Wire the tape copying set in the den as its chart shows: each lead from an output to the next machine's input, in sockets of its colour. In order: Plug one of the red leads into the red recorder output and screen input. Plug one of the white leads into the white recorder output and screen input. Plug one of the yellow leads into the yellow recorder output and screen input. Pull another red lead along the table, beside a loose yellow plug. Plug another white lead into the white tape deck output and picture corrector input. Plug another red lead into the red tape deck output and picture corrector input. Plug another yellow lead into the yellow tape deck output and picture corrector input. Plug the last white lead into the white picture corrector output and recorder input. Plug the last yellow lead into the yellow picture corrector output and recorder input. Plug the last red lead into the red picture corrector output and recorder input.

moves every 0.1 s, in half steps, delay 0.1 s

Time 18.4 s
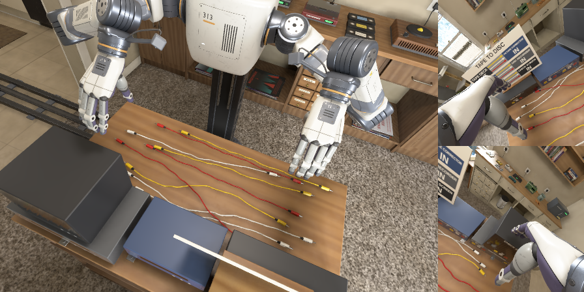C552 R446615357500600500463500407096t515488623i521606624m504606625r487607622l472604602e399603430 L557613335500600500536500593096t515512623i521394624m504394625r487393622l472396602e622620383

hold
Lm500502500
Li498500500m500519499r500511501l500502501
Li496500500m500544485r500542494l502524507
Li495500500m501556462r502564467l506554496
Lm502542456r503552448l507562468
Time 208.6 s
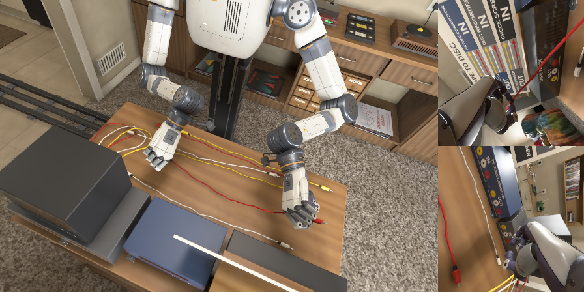C552 R464669360447585503493500400005t517532607i518561608m506544574r490540566l479539559e448657447 L573645305574541446559500581002t518466606i518443608m506455563r490458556l478458551e614638401

L539544535506484512500
L545552543508480516500
L549558547508478516500e525504540
L549560547508478516500
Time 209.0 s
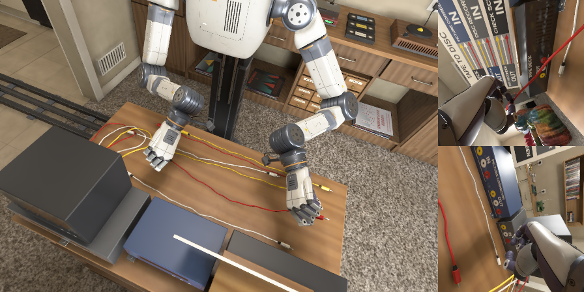C552 R464669360447585503493500400005t517532607i518561608m506544574r490540566l479539559e448657447 L580654313575550457549501587002t518466606i518443608m506455563r490458556l478458551e618640409

L551560545508480518500
L551562543510480520500
L549560537510482522500
L545558529510486522500
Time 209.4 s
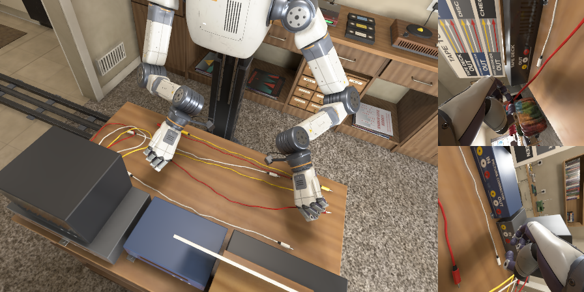C552 R464669360447585503493500400005t517532607i518561608m506544574r490540566l479539559e448657447 L590667322573561470537501593002t518466606i518443608m506455563r490458556l478458551e623640417

L540558523508488524500
L540558519508490526500
L540558515508490526500
L540556513508492526500
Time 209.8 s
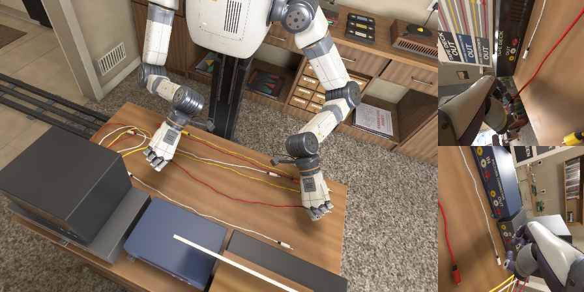C552 R464669360447585503493500400005t517532607i518561608m506544574r490540566l479539559e448657447 L597678327564574479529501596002t518466606i518443608m506455563r490458556l478458551e627640424

L532552511508494522500
L522544508504496516500
L512538504502498510500
L504534502
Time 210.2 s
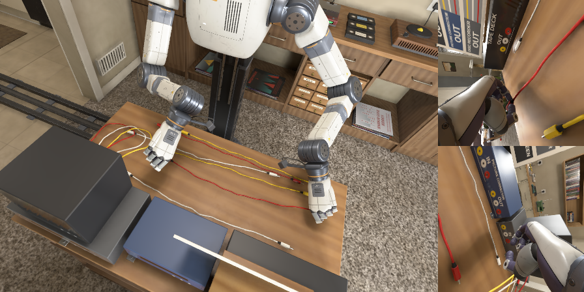C552 R464669360447585503493500400005t517532607i518561608m506544574r490540566l479539559e448657447 L603688329555582485526500597002t518466606i518443608m506455563r490458556l478458551e628640428

L502530502
L500528502
L500518500
Lt501494498i502508496r500499499
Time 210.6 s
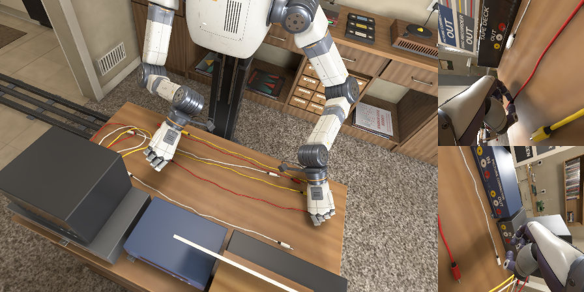C552 R464669360447585503493500400005t517532607i518561608m506544574r490540566l479539559e448657447 L603694329554583485525500597002t518466606i518443608m506455563r490458556l478458551e627641429

hold
hold
hold
Lt500497499i500504498
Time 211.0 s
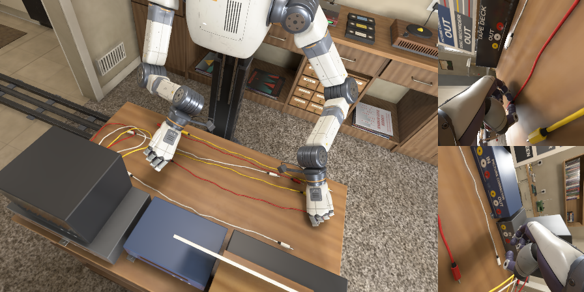C552 R464669360447585503493500400005t517532607i518561608m506544574r490540566l479539559e448657447 L603694329554583485526501597002t518466606i520444608m506455563r490457556l478458551e626642429

Lt499500500i499500500
Lt500502500i500498500
Lt500504500i500495500
Lt500506500i499492500m500501503r500501502l500501501
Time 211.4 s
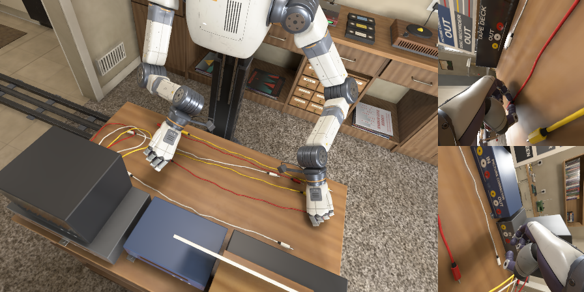C552 R464669360447585503493500400005t517532607i518561608m506544574r490540566l479539559e448657447 L603694329554583485526501597004t518467607i519442608m506455563r490457555l478458551e626642429

Lt500504500i499493500m500501506r500502506l501503503
Lt500501500i499496500r500501504l500501504
Lm500500506r500503504l501502504
Lm500500505r500501505l500501506
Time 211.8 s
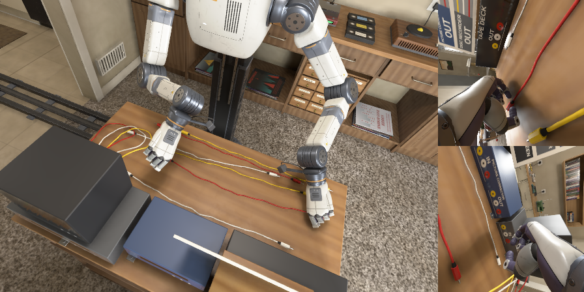C552 R464669360447585503493500400005t517532607i518561608m506544574r490540566l479539559e448657447 L603694329554583485526501597011t518472607i518435608m506456568r490459560l478460554e626641429

Lm500501505
L500498500
L500494500r500500502
L500480500m500500501
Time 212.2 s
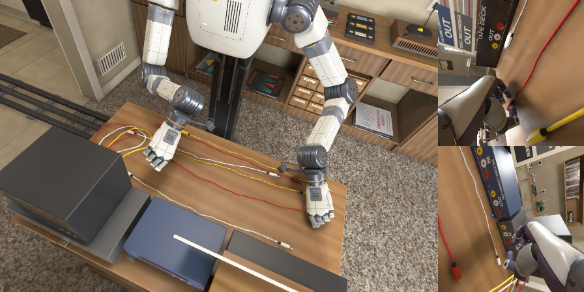C552 R464669360447585503493500400005t517532607i518561608m506544574r490540566l479539559e448657447 L603694329554583485526501597010t518471607i518435608m506457574r490460565l478461559e627641429

L500460500
L492446496500504500500
L476442486500510500500
L449452473500520500500
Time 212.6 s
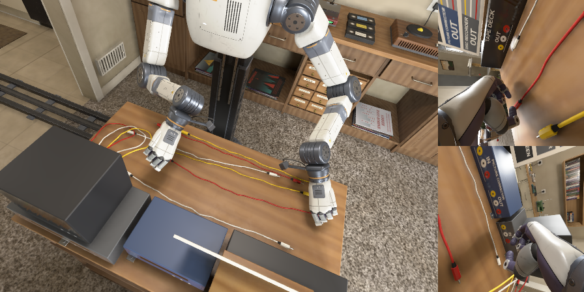C552 R464669360447585503493500400005t517532607i518561608m506544574r490540566l479539559e448657447 L602687329554583484527501596010t518471607i518435608m506457574r490460566l478461559e629638427

L425466459500530500500
L407482450502538500500
L401488444500540500500
L407496442500534500500
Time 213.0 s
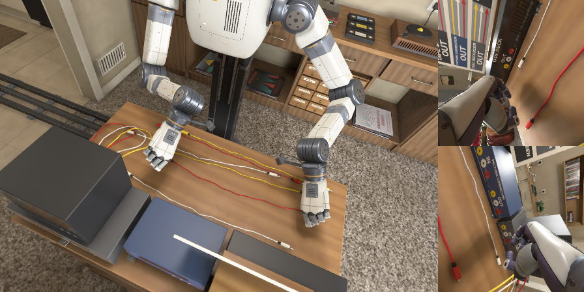C552 R464669360447585503493500400005t517532607i518561608m506544574r490540566l479539559e448657447 L587680320550583474546500589010t518471607i518435608m506457574r490460566l478461559e625638417

L417504444500524502500
L433510449500512502500
L447512457
L465510469
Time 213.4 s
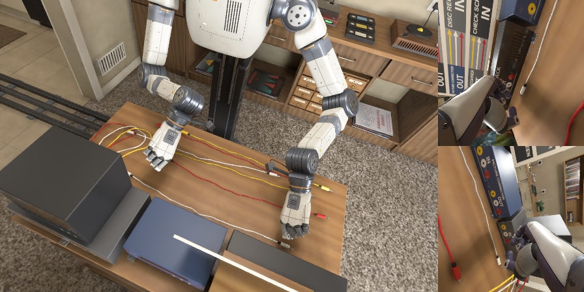C552 R464669360447585503493500400005t517532607i518561608m506544574r490540566l479539559e448657447 L573681310545583468558500582010t518471607i518435608m506457574r490460566l478461559e618641409

hold
L496502496
hold
hold
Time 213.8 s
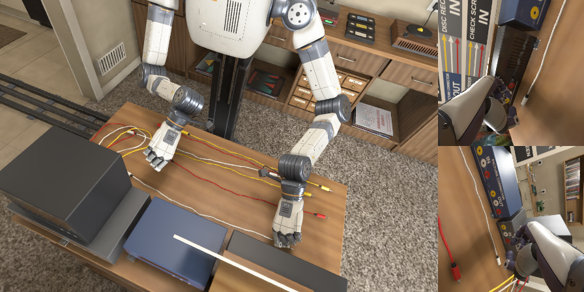C552 R464669360447585503493500400005t517532607i518561608m506544574r490540566l479539559e448657447 L569682306545583468558500581010t518471607i518435608m506457574r490460566l478461559e612643406

hold
L500520494496496502500i500501499
L498540488494490502500t500497499i500504499m500500499r500500499
L496556488494490502500t500499500i500501500m499500500r500499500
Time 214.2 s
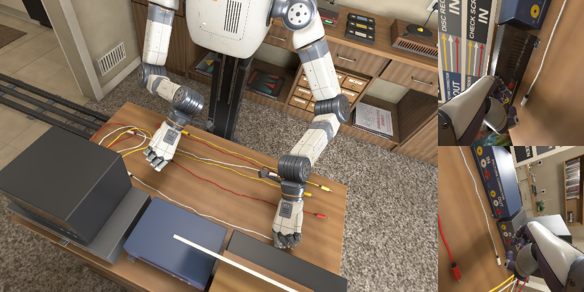C552 R464669360447585503493500400005t517532607i518561608m506544574r490540566l479539559e448657447 L569686305545583467556503583009t518471606i518436607m506457574r490460566l478461559e610645407

L496552490494492502500t500497499i500503499m500500499r500500499
L498542496t500501500i500499500m500500501r500500501
L500528498
L500516498t500501501
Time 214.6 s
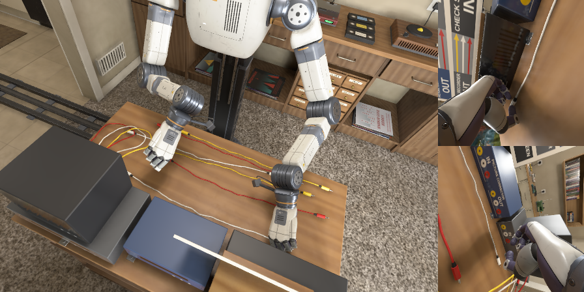C552 R464669360447585503493500400005t517532607i518561608m506544574r490540566l479539559e448657447 L568693304545583467553505585006t518469606i518438607m506457574r490460566l478461559e607648408

Li499497501
hold
hold
Lt500495500i500504500
hold
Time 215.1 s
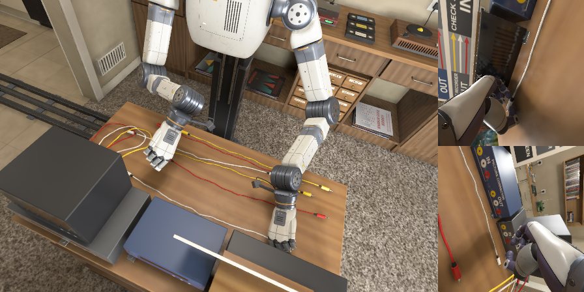C552 R464669360447585503493500400005t517532607i518561608m506544574r490540566l479539559e448657447 L569695304545582466553506585007t517469606i518437608m506457574r490460566l478461559e606648408

Li500505500
Lt500498500i500505500
Lt500503500i500501500
R500500500 Lt501497497i501505497m500500498r500500499l501500499
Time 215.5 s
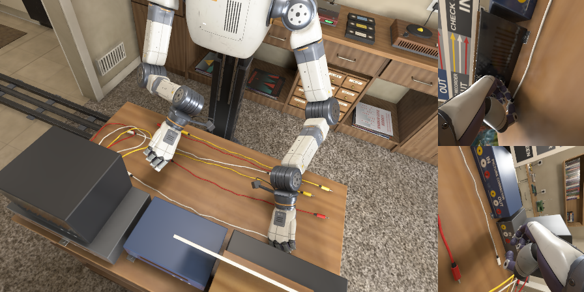C552 R464669360447585503493500400005t517532607i518561608m506544574r490540566l479539559e448657447 L568695304546582466553505585001t517466607i518442609m506457574r490460566l478461559e606648408

Lt502491494i502510493m500500497r500500497l501500497
Lt502488494i503511493m500500497
Lt501493497i501506497m500500497r500500497
Lt500496498i500504498m500500497r500500497l501499497
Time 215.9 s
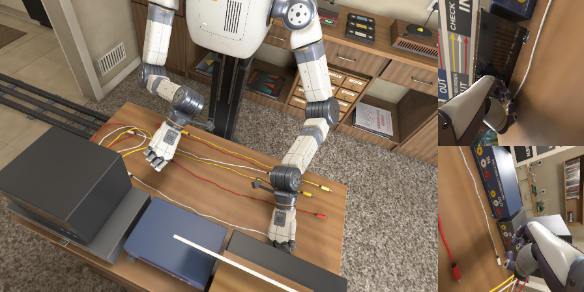C552 R464669360447585503493500400005t517532607i518561608m506544574r490540566l479539559e448657447 L568695304546582467553505585000t518465605i521443607m506457572r490460564l479461557e606648408

Lt500496497i498505497m500500497
Lt501496498i500504498m500500497r500500497
Lt501493497i501507497m500500497r500500497l500500498
Rt500497500i499503500 L498496502m500500497l500500498
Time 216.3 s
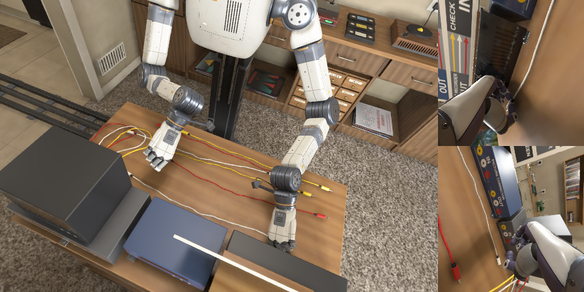C552 R464669360447585503493500400005t517532607i518561608m506544574r490540566l479539559e448657447 L568695304546583467553505585001t518466606i519443607m506457567r491460560l479460554e606648408

R500504500 L490480506m500500497r500499497
R498508498 L484458514
R496514498500502500500 L487436528498496494500m500499498l500499499
R496516496 L497424544494492488500r499499499e520494510
